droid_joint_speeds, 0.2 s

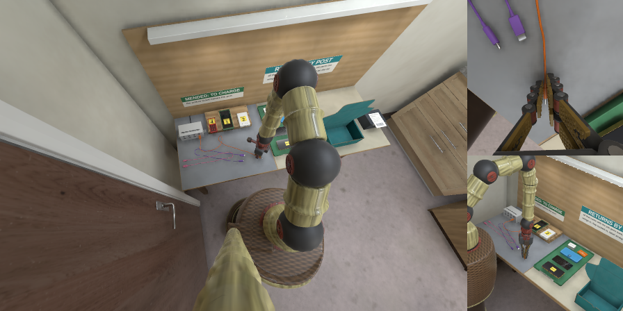R joints -13 41 33 105 -6 1 126, 448 93 19, 0 0 -100, 95 -31 0, 6. Torso joints 410. Base. Camera 34 201 1055, 35 5 -93, 14 -99 0

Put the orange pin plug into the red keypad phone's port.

[-0.10, -0.14, -0.20, 0.20, 0.25, 0.14, -0.26, 1.00, 0.000, 0.000, 0.000, 0.00]
